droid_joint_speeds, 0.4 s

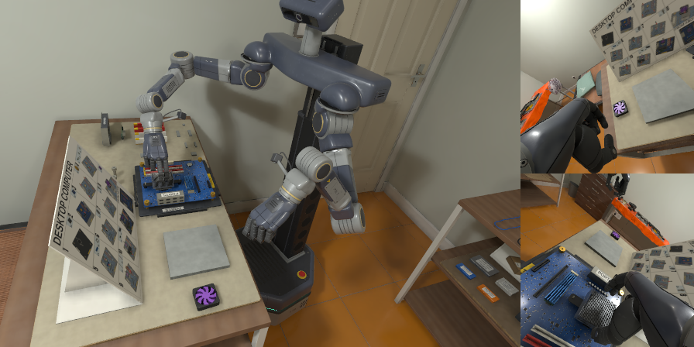R joints 45 85 -98 84 111 -54 -45, 506 -117 101, -2 -1 -100, 26 97 -2, 67, tips 15 6 124, 23 87 125, 6 88 125, -10 40 64, -22 39 58. L joints 72 45 -46 116 46 -102 4, 431 353 182, 0 0 -100, -100 0 0, 4, tips 18 -33 107, 18 -61 108, 6 -43 74, -10 -40 66, -21 -39 59. Torso joints 539. Base. Camera 835 772 797, -54 -61 -58, -80 58 14

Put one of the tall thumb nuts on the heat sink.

[0.00, 0.04, 0.02, 0.01, 0.03, -0.02, 0.01, 0.31, 0.000, 0.000, 0.000, 0.000, 0.000, 0.000, 0.000, 0.000, 0.000, 0.000, 0.000, 0.006, 0.002, 0.000, 0.005, 0.00, 0.00, 0.00, 0.00, 0.00, 0.00, 0.00, 0.96, 0.000, 0.000, 0.000, 0.000, 0.000, 0.000, 0.000, 0.000, 0.000, 0.000, 0.000, 0.000, 0.000, 0.000, 0.000, -0.001, 0.000, 0.000, 0.000]
